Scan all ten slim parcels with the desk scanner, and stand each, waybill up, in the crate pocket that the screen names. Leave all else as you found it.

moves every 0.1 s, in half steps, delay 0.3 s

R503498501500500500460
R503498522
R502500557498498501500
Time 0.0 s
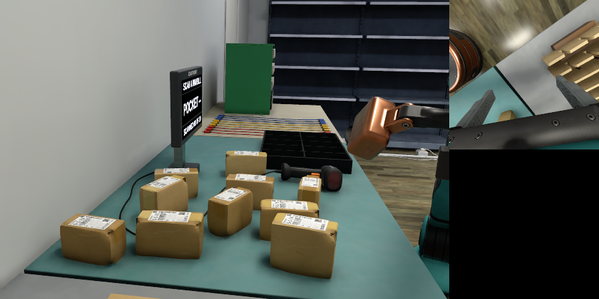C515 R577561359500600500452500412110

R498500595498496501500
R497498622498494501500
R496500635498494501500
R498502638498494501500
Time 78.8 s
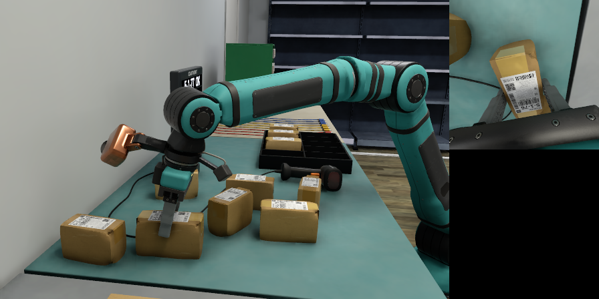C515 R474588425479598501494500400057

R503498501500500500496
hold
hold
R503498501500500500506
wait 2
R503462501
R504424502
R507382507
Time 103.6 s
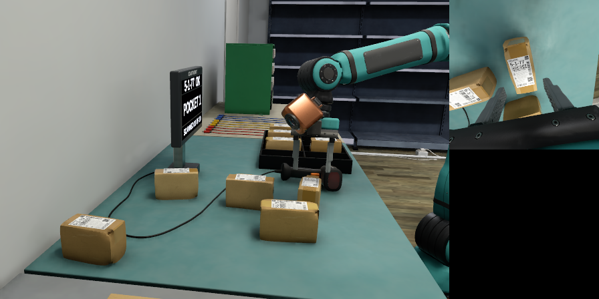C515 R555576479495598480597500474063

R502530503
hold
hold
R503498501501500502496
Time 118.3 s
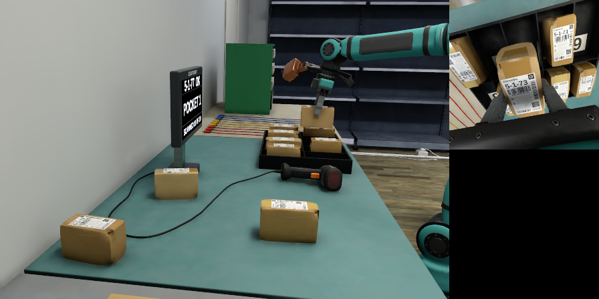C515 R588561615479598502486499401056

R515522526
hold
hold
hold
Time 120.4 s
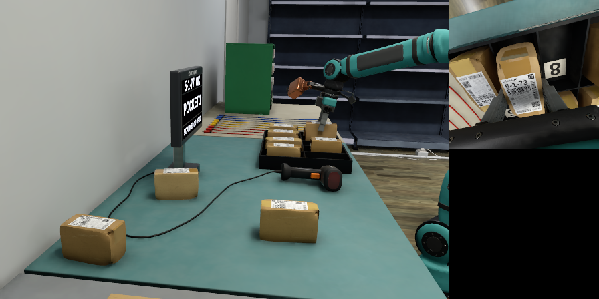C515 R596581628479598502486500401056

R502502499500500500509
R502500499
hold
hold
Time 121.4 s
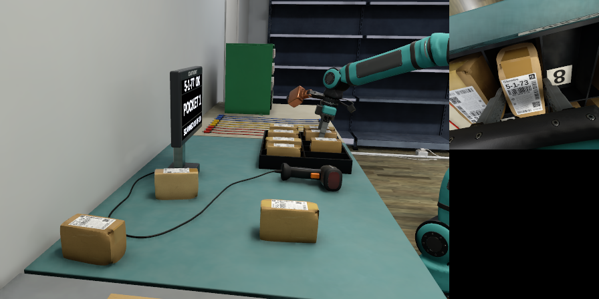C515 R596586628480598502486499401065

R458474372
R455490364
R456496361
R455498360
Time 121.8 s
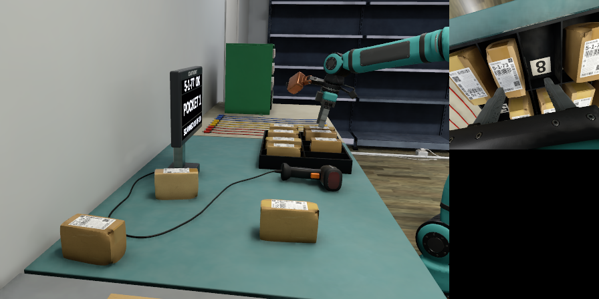C515 R593572617480598503486500401071

R455500360
R455500360
R455498360
R456498361
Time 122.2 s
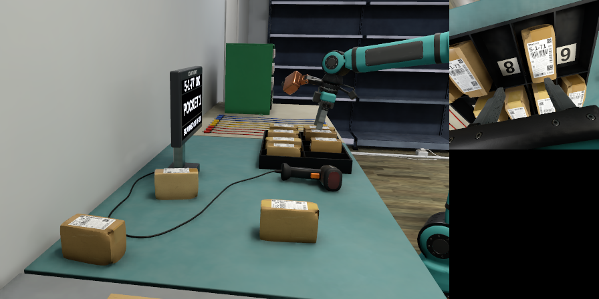C515 R585571595480598503486500401071

R456498361
R456500361
R455500360498498501500
R455500360
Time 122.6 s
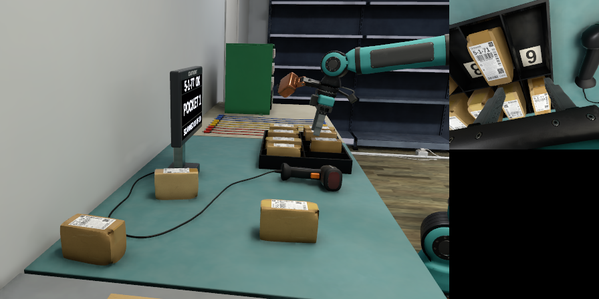C515 R578571572480598503486500401071

R455498360
R455498360
R453500361
R453500361
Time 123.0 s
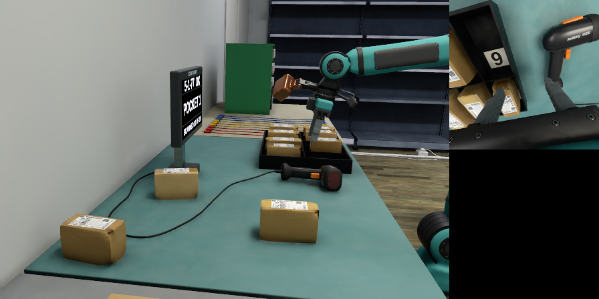C515 R571571549480598503487501401071

R455500360
R455500360
R454498358
R455500360
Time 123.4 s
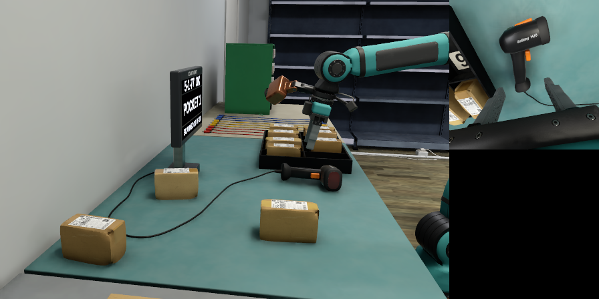C515 R563571527480598503487501401071

R455500360
R455500360
R453498361
R453500361
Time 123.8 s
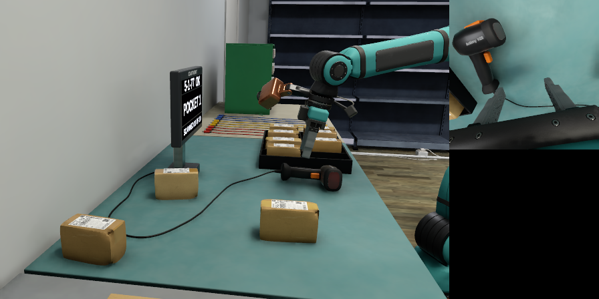C515 R555571504479598503487501401071

R456500361
R456500361
R457498363
R457498370
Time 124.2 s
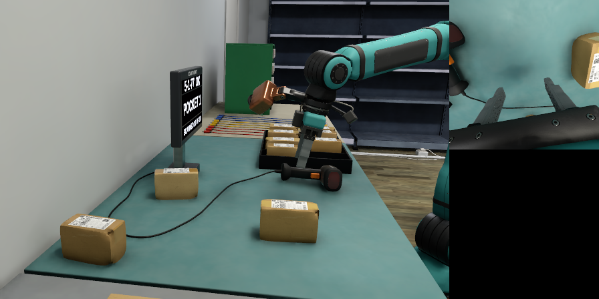C515 R548571481480598503487500401071

R462498381498498501500
R469498398
R475498418
R485498448
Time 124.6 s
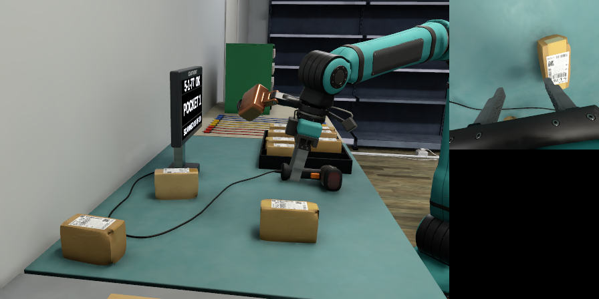C515 R540571458480598503487500401071

R494498473
hold
hold
hold
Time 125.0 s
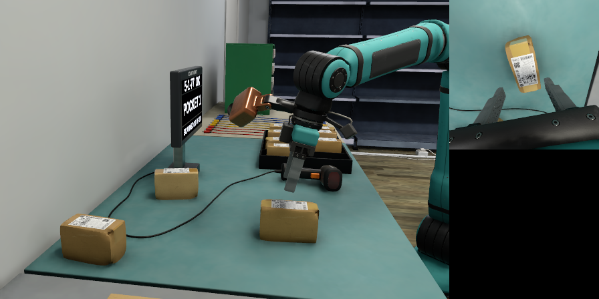C515 R535571443479598503488500401071

hold
hold
R502496503
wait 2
R504498502
hold
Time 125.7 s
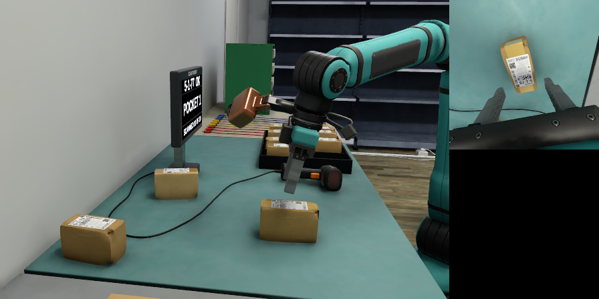C515 R535571442479598502488500401071

hold
R503496501
R503500501500500500496
R503524501
R501550502500500500497
R501570502
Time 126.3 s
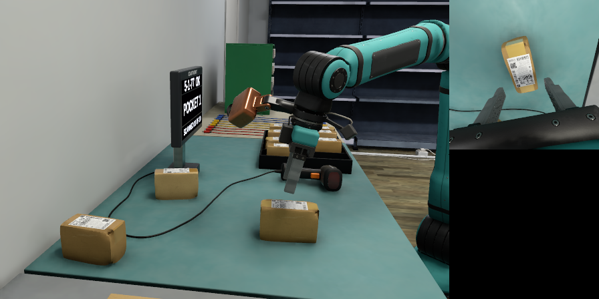C515 R535571442479598502488500401071

R501574502
R503564501
R504550502
R503528501
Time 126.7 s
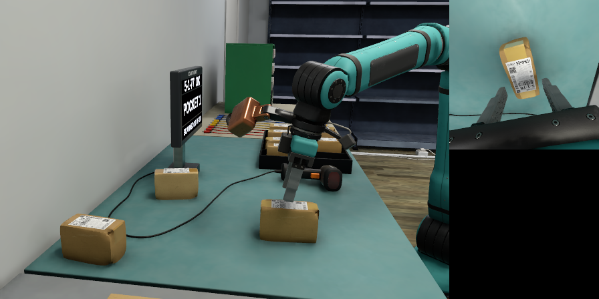C515 R535578442480598502488500401064

hold
hold
R503498501500500500496
hold
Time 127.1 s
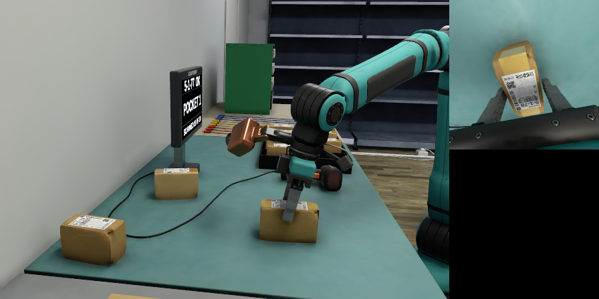C515 R535587443480598502488500401064

R501498502500500500496
hold
R501496502500500500496
R503496501
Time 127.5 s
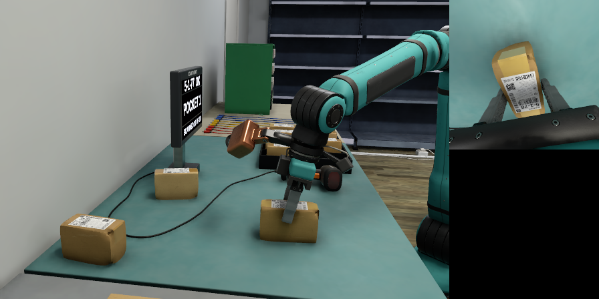C515 R535588442480598502488500401060

R503496501500500500496
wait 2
R504462502
R504424507
R505388523498500501506
R508376545
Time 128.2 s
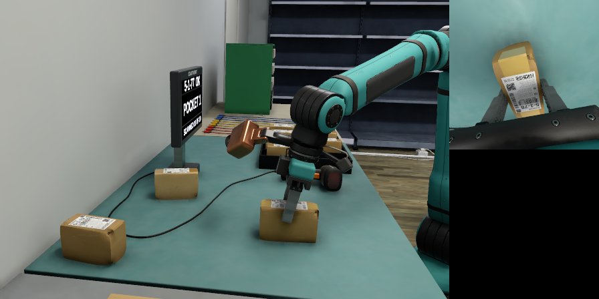C515 R535588443480598502488500401055

R511386574
R516404600
R519432622
R522454634
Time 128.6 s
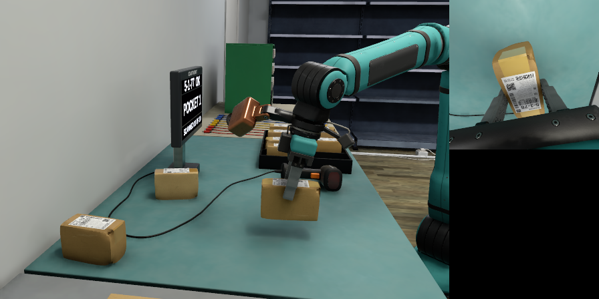C515 R535574446480598502488499401055

R521476640503502501500
R523488643
R521494644
R521496644
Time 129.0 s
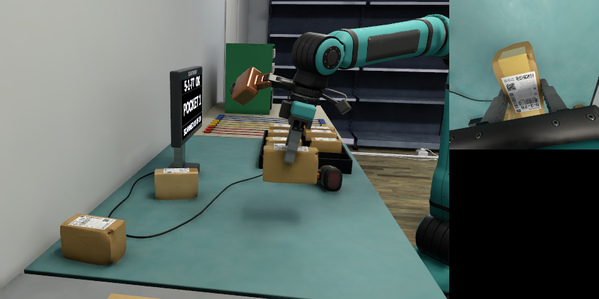C515 R537561461480598501488499401055

R521498644
R521498644
R522498646
R522498646
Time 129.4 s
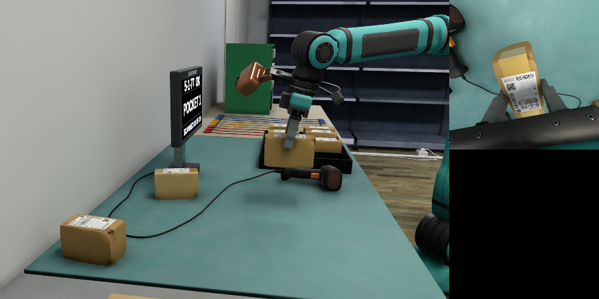C515 R541560487480598502487499401055

R522498646
R522498646
R521498647
R520498645
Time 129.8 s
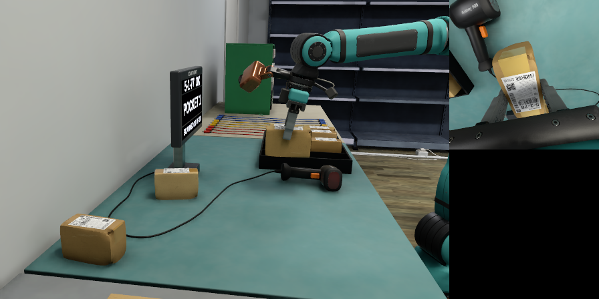C515 R543560508479598502487499401055

R520498645
R521498644
R522498646
R522498646
